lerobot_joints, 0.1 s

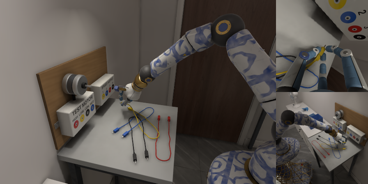R joints 23 42 23 94 118 -14 -70, 713 -80 70, 61 -7 -79, 31 -89 33, 15, tips 0 -11 150, 18 10 147, -10 10 150. Torso joints 523. Camera 205 516 505, 52 -74 -43, -81 -58 2
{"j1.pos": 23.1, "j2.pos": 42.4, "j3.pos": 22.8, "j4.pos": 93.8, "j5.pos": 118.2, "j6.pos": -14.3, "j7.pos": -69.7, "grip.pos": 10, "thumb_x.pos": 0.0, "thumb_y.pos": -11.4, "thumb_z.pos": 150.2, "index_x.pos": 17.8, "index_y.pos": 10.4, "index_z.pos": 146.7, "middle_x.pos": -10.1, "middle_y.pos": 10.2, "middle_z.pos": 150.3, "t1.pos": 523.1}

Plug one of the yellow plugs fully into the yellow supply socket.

{"j1.pos": 37.7, "j2.pos": 46.6, "j3.pos": 42.4, "j4.pos": 91.4, "j5.pos": 125.2, "j6.pos": -22.9, "j7.pos": -92.6, "grip.pos": 0, "thumb_x.pos": 0.0, "thumb_y.pos": -3.9, "thumb_z.pos": 147.2, "index_x.pos": 18.0, "index_y.pos": 10.6, "index_z.pos": 146.8, "middle_x.pos": 0.3, "middle_y.pos": -3.3, "middle_z.pos": 143.4, "t1.pos": 523.2}
